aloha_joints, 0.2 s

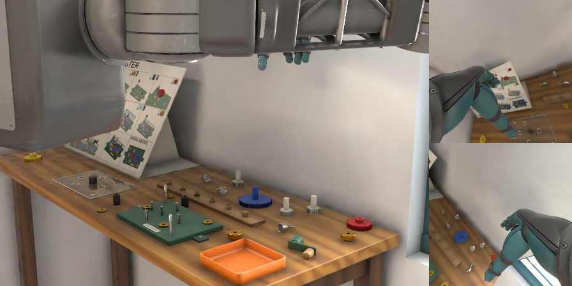R joints 88 47 -74 120 -119 91 -111, 514 -129 1134, 0 0 -100, 100 0 0, 96, tips 15 -12 123, 21 106 124, 4 106 125, -13 107 122. L joints 60 66 -39 113 65 -87 37, 542 334 1150, 0 0 -100, -100 0 0, 96, tips 15 12 123, 21 -106 124, 4 -106 125, -13 -107 122. Torso joints 370. Base. Camera -546 -700 1278, 80 54 -24, 56 -83 -1
[1.052, 1.148, -0.675, 1.981, 1.126, -1.524, 0.644, 1.00, 0.015, 0.012, 0.123, 0.021, -0.106, 0.124, 0.004, -0.106, 0.125, -0.013, -0.107, 0.122, 1.542, 0.814, -1.295, 2.091, -2.076, 1.589, -1.934, 1.00, 0.015, -0.012, 0.123, 0.021, 0.106, 0.124, 0.004, 0.106, 0.125, -0.013, 0.107, 0.122, 0.370, 0.000, 0.000, 0.000]

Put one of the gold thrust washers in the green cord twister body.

[1.053, 1.148, -0.675, 1.981, 1.126, -1.524, 0.644, 1.00, 0.015, 0.012, 0.123, 0.021, -0.106, 0.124, 0.004, -0.100, 0.125, -0.013, -0.104, 0.122, 1.542, 0.814, -1.294, 2.091, -2.076, 1.589, -1.935, 1.00, 0.015, -0.012, 0.123, 0.021, 0.106, 0.124, 0.004, 0.106, 0.125, -0.013, 0.107, 0.122, 0.370, 0.000, 0.000, 0.000]
